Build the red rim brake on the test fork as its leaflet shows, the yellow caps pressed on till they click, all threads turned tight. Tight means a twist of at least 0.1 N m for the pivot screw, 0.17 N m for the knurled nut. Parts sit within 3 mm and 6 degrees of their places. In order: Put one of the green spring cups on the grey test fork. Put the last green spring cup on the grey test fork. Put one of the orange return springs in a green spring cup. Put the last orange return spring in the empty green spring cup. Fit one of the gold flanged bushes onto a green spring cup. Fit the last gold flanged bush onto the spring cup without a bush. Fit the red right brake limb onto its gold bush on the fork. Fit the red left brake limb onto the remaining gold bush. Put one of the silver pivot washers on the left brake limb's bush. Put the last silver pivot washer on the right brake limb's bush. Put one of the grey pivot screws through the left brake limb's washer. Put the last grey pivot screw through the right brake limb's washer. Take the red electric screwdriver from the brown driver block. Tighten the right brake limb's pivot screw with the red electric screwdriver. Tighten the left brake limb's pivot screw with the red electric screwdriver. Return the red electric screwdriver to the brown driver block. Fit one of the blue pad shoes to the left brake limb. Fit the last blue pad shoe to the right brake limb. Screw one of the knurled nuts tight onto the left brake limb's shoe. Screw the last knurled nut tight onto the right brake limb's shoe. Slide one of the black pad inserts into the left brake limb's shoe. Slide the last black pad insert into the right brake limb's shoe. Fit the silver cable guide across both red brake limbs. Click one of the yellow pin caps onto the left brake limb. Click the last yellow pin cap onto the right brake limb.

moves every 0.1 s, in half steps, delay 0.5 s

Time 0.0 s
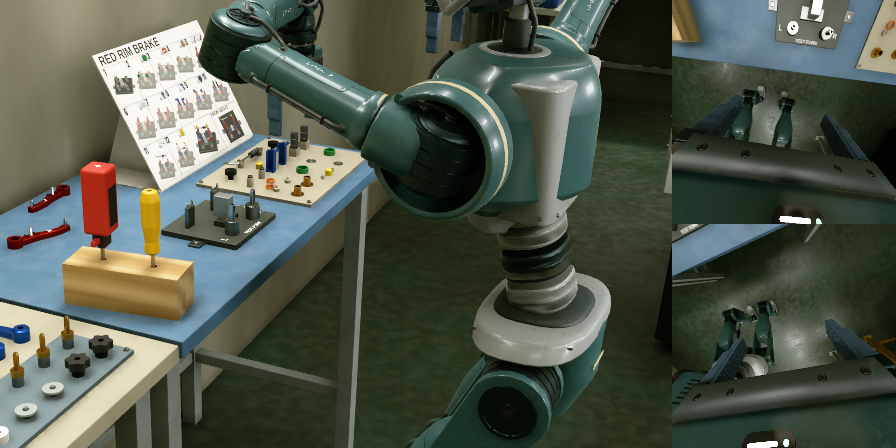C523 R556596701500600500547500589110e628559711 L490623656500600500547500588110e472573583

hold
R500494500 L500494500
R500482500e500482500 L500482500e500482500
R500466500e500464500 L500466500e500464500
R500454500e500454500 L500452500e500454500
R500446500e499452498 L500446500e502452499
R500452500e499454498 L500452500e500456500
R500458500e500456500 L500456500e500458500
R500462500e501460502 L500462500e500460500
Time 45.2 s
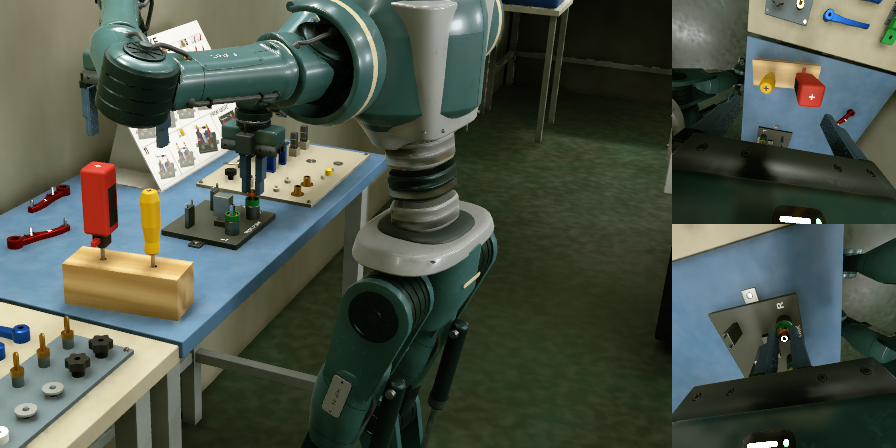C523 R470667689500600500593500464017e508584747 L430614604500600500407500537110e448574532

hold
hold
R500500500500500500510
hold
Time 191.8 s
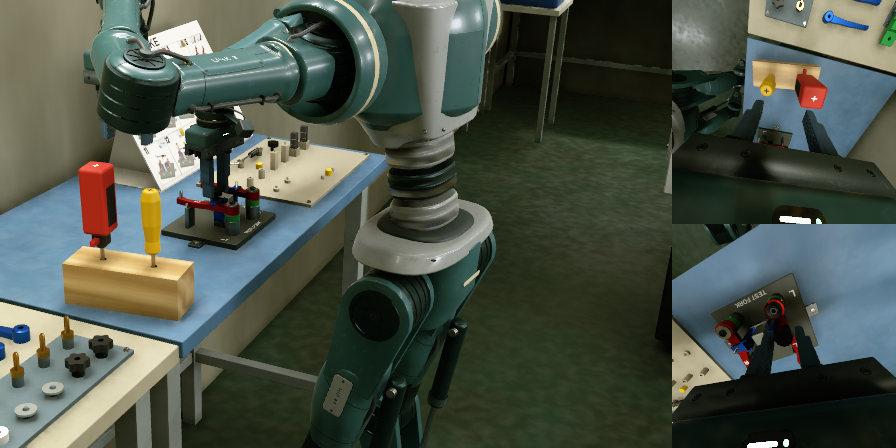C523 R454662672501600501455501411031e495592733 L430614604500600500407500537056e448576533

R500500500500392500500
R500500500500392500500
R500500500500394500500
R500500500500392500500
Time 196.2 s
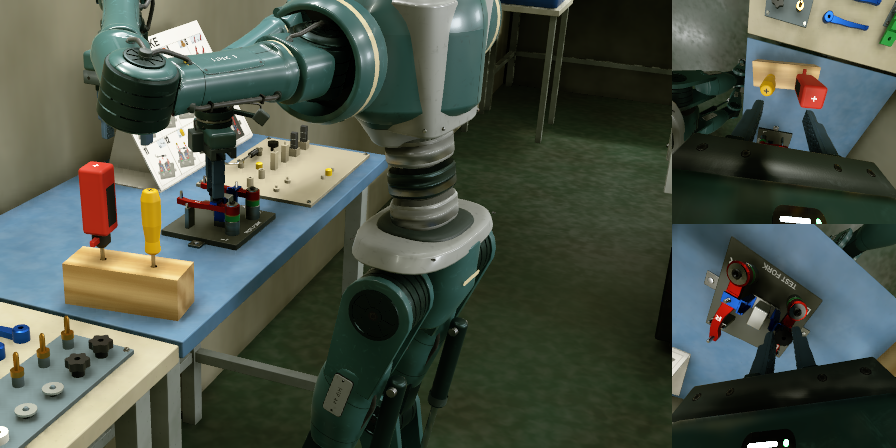C523 R454662672501600501530500405024e494590733 L430614604500600500407500537056e448576533

R500500500500608500500
R500500500500608500500
R500500500500608500500
R500500500500584500500
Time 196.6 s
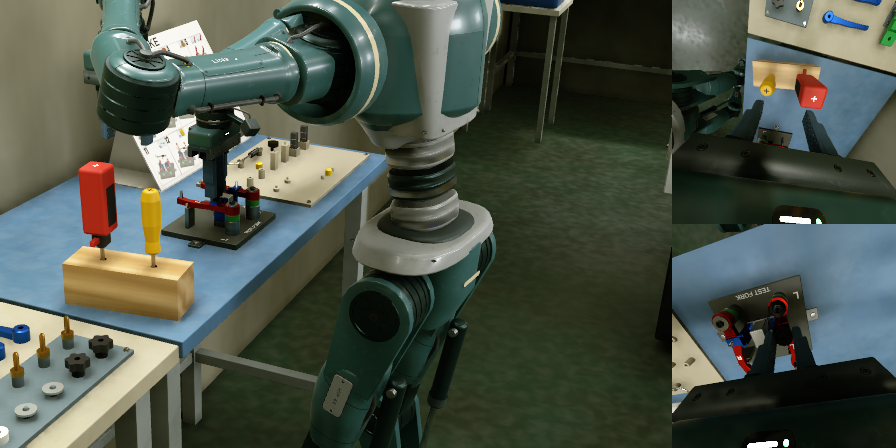C523 R454662672501600500443501418024e495593733 L430614604500600500407500537056e448576533

R500500500500542500500
hold
hold
R500500500500498500510
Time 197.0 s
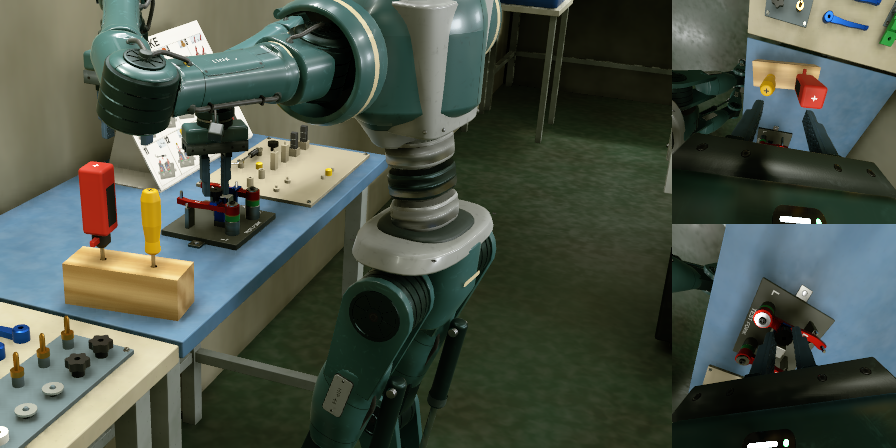C523 R454662672500600500403500474024e496595733 L430614604500600500407500537056e448576533

R500500500500500500507
hold
hold
R500500500500492500500
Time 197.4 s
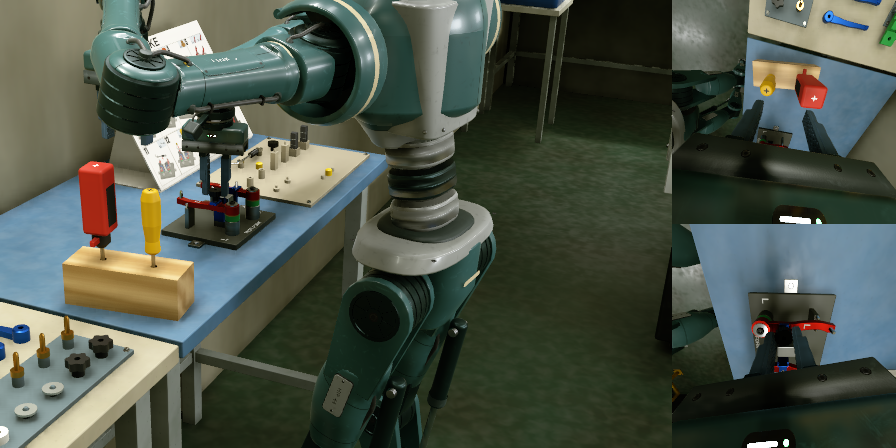C523 R454662672500600500401500513024e496597734 L430614604500600500407500537056e448576533

R500500500500454500500
R500500500500414500500
R500500500499396498500
R502500499499392498500
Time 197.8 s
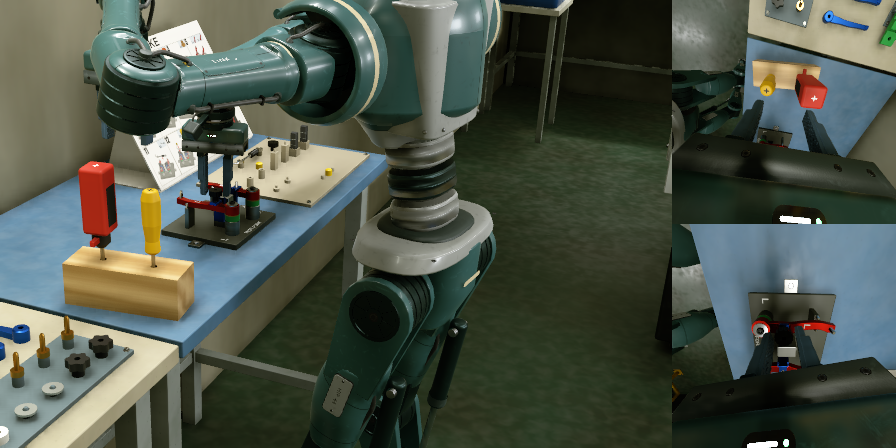C523 R454662672500600500401500513031e496597734 L430614604500600500407500537056e448576533

R500500500500392500500
R500500500500390500500
R500500500500390500500
R500500500500392500500e495480498
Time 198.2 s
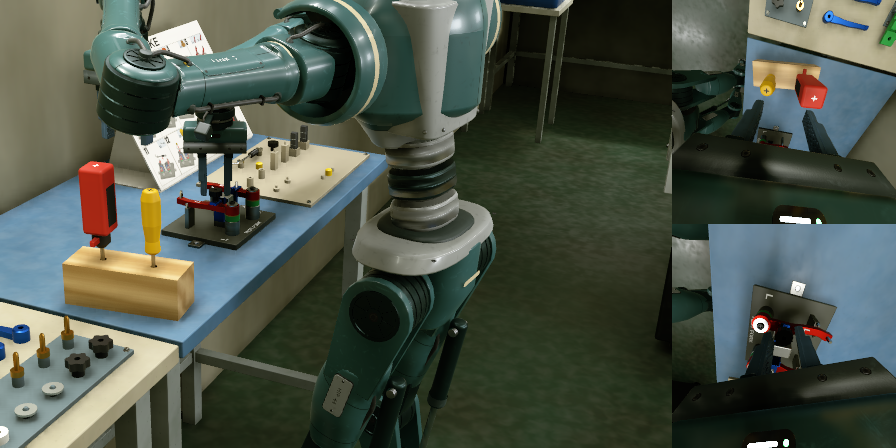C523 R454662672500600500404500470031e496595733 L430614604500600500407500537056e448576533

R500500500500392500500
R500500500498392501500
R500500500498392501500
R500500500500390500500
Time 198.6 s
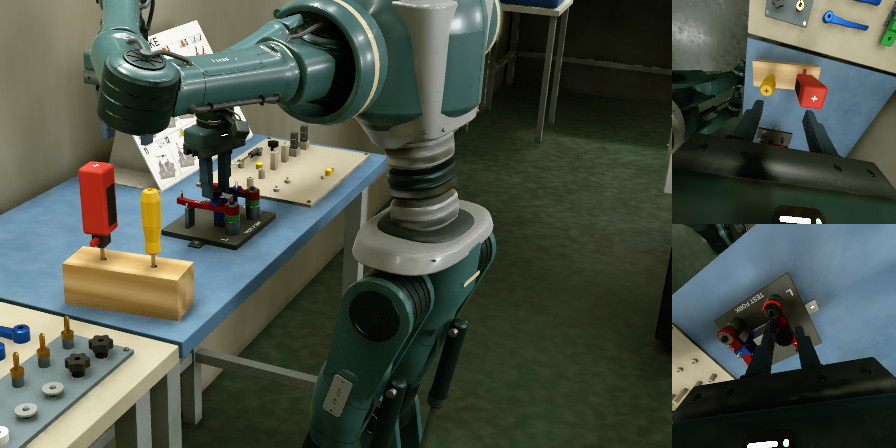C523 R454662672501600500446501416031e495593733 L430614604500600500407500537056e448576533

R500500500500390500500
R500500500500392500500
R500498500500392500500
R500498500499392498500
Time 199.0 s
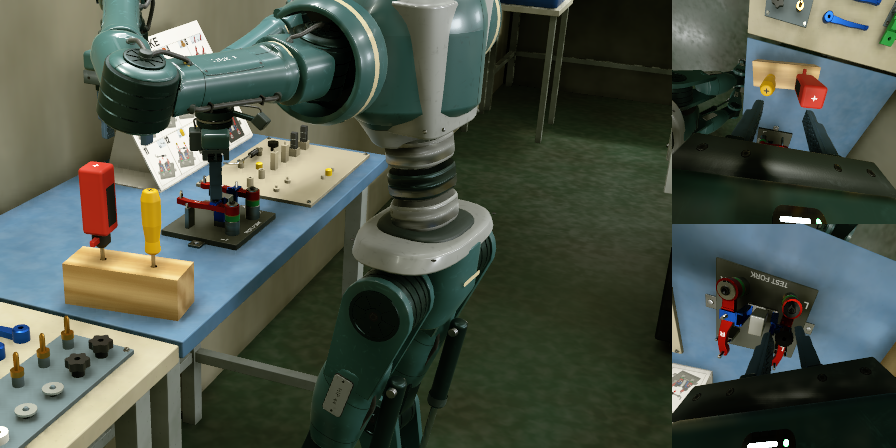C523 R454662672501600501533500406031e494589733 L430614604500600500407500537056e448576533

R500500500499392498500
R500502500500392500500
R500500500500392500500
R500498500500392500500
